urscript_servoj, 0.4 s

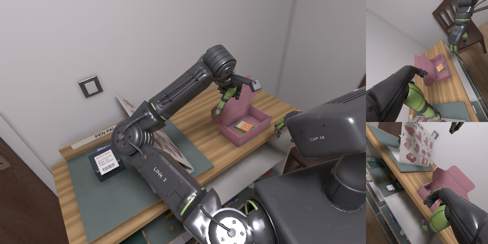R joints 42 70 -36 137 72 -60 16, 384 -172 129, 14 13 -98, 69 69 19, 40, tips 15 19 124, 24 74 125, 7 74 126, -10 40 66, -22 39 60. L joints 107 33 -64 108 91 -92 22, 420 65 337, 15 17 -97, -61 79 5, 96, tips 15 12 123, 23 -104 125, 6 -106 125, -10 -40 66, -22 -39 60. Torso joints 384. Base. Camera -128 297 785, 75 -10 -66, -24 -96 -12
servoj([0.7340, 1.2162, -0.6349, 2.3983, 1.2569, -1.0415, 0.2836]) # right
rq_move(149) # right
set_thumb([0.015, 0.019, 0.124]) # right
set_index([0.024, 0.074, 0.125]) # right
set_middle([0.007, 0.074, 0.126]) # right
set_ring([-0.010, 0.040, 0.066]) # right
set_little([-0.022, 0.039, 0.060]) # right
servoj([1.8748, 0.5749, -1.1143, 1.8893, 1.5807, -1.6112, 0.3772]) # left
rq_move(0) # left
set_thumb([0.015, 0.012, 0.123]) # left
set_index([0.023, -0.104, 0.125]) # left
set_middle([0.006, -0.106, 0.125]) # left
set_ring([-0.010, -0.040, 0.066]) # left
set_little([-0.022, -0.039, 0.060]) # left
set_torso([0.384])
set_base([0.000, 0.000, 0.0000])

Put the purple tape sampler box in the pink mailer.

servoj([0.7325, 1.2167, -0.6355, 2.3973, 1.2561, -1.0406, 0.2824]) # right
set_thumb([0.015, 0.020, 0.124]) # right
set_ring([-0.010, 0.040, 0.067]) # right
set_little([-0.021, 0.039, 0.060]) # right
servoj([1.8375, 0.9856, -0.9677, 2.1318, 1.7367, -1.6188, 0.2484]) # left
set_index([0.024, -0.106, 0.124]) # left
set_middle([0.006, -0.106, 0.126]) # left
set_ring([-0.010, -0.041, 0.066]) # left
set_little([-0.021, -0.039, 0.060]) # left
set_base([0.000, 0.000, 0.0002])
